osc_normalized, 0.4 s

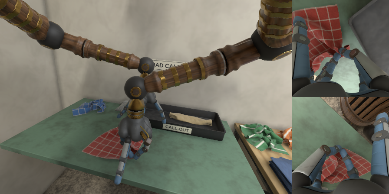R 398 -53 52, -1 0 -100, 9 100 0, 0, tips 0 -8 179, 128 0 172, -1 10 181, -116 0 177. L 616 -22 93, 0 1 -100, 98 18 0, 0, tips 0 9 181, 127 0 172, 0 -11 179, -115 0 177. Base. Camera -42 -196 485, 90 22 -36, 26 -96 6

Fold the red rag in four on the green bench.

[0.000, -0.068, -0.007, 0.000, 0.000, 0.000, 1.00, 0.000, 0.000, 0.000, 0.000, 0.000, 0.000, 0.000, 0.000, 0.000, 0.000, 0.000, 0.000, -0.006, -0.062, 0.001, -0.005, 0.001, 0.001, 1.00, 0.000, 0.000, 0.000, 0.000, 0.000, 0.000, 0.000, 0.000, 0.000, 0.000, 0.000, 0.000, 0.000, 0.000, 0.000]
